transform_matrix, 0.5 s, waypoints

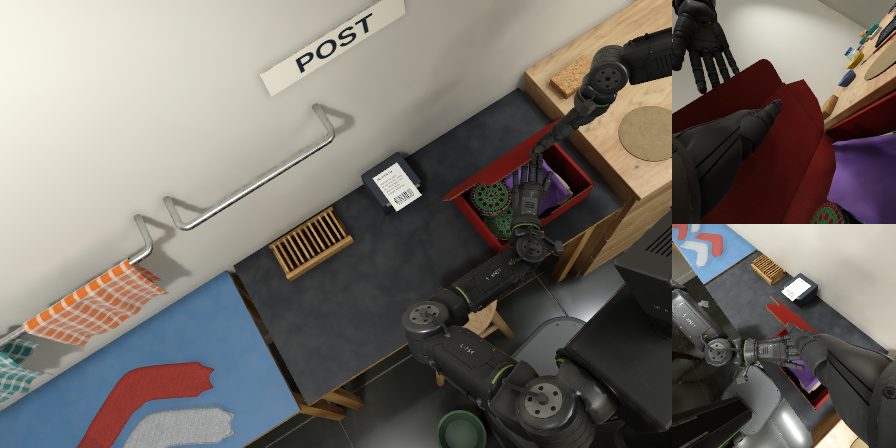R 361 -214 333, -64 39 -67, 77 28 -57, 26, tips 47 87 62, 23 121 81, 3 130 84, -16 124 79, -34 104 71. L 429 -186 149, 53 -43 -73, -36 66 -66, 24, tips 46 -87 62, 22 -118 85, 4 -129 85, -12 -119 85, -33 -103 72. Base. Camera 138 340 1502, 38 -10 -92, -67 -72 -19
right matrix: 0.035 0.771 -0.636 0.361 0.879 0.278 0.386 -0.214 0.475 -0.573 -0.668 0.333; gripper: 0.026; thumb: 0.047 0.087 0.062; index: 0.023 0.121 0.081; middle: 0.003 0.130 0.084; ring: -0.016 0.124 0.079; little: -0.034 0.104 0.071
left matrix: -0.762 -0.364 0.535 0.429 -0.616 0.662 -0.427 -0.186 -0.198 -0.655 -0.729 0.149; gripper: 0.024; thumb: 0.046 -0.087 0.062; index: 0.022 -0.118 0.085; middle: 0.004 -0.129 0.085; ring: -0.012 -0.119 0.085; little: -0.033 -0.103 0.072
base: 0.000 0.000 0.000

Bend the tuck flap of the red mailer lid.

right matrix: 0.037 0.763 -0.646 0.350 0.879 0.283 0.385 -0.212 0.476 -0.581 -0.660 0.320; gripper: 0.023; index: 0.022 0.120 0.082; middle: 0.004 0.124 0.090; ring: -0.015 0.118 0.087; little: -0.033 0.103 0.072
left matrix: -0.761 -0.370 0.534 0.430 -0.619 0.661 -0.424 -0.186 -0.196 -0.653 -0.732 0.151; index: 0.022 -0.120 0.082; ring: -0.021 -0.123 0.079
